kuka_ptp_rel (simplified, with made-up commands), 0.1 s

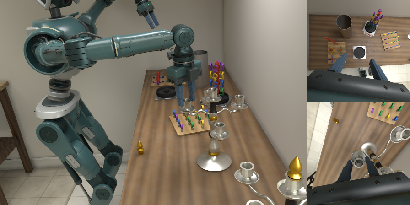R joints 104 52 -103 65 -82 91 -118, 552 -416 1051, 1 0 -100, 77 64 1, 39. L joints 146 63 -121 117 -75 77 36, 437 262 1186, 41 -10 -91, -25 -97 0, 68. Torso joints 426. Base. Camera 517 -1272 1439, -8 91 -41, 99 4 -10

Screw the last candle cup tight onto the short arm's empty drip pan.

R: GRIP(0.4)
